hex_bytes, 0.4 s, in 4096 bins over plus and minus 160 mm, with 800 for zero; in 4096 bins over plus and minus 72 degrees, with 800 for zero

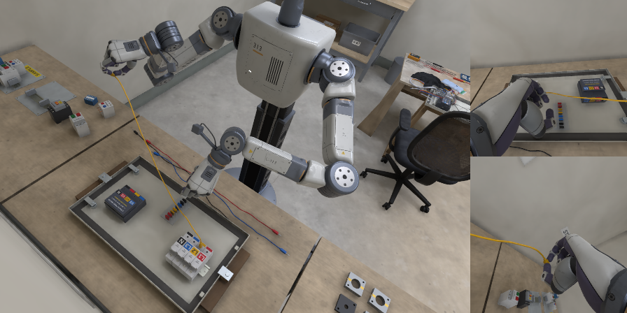R -319 562 767, -60 80 0, -65 -49 -58, 0, tips 19 36 107, 19 55 108, 6 45 62, -10 43 56, -22 42 51. L -50 751 492, -42 88 23, 30 -11 95, 6, tips 17 -32 107, 18 -62 108, 7 -43 74, -9 -40 66, -22 -39 59. Base. Camera 942, 11 76 64, 99 -14 0

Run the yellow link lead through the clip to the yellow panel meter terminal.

7EA80B7ED800800800FFF800800800800800800800800800800800800800800800A4F7D58D47287958BFF17800800800800800800800800800800800800800800800800800800
